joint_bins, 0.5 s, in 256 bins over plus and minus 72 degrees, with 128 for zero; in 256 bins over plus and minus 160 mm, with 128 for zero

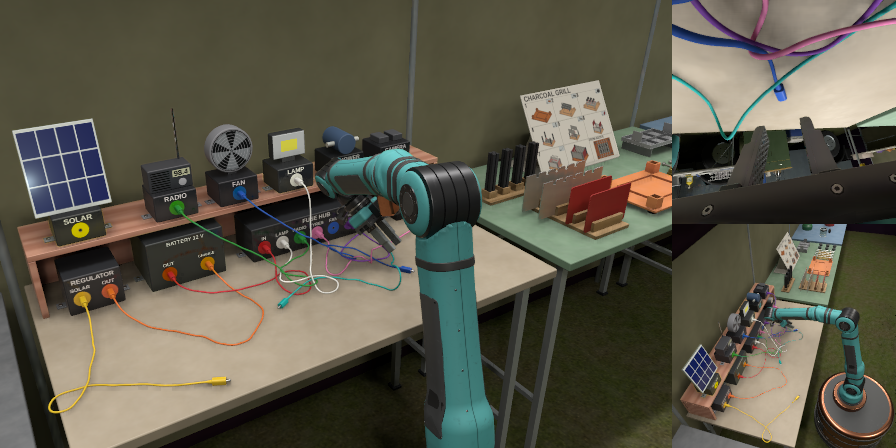R joints -4 11 100 -32 103 138, 644 -78 76, -48 -54 -69, 75 -66 0, 34. Base. Camera -638 446 819, 86 -25 -45, -28 -96 -1

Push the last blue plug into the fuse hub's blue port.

131 127 135 128 122 130 50 128 128 128
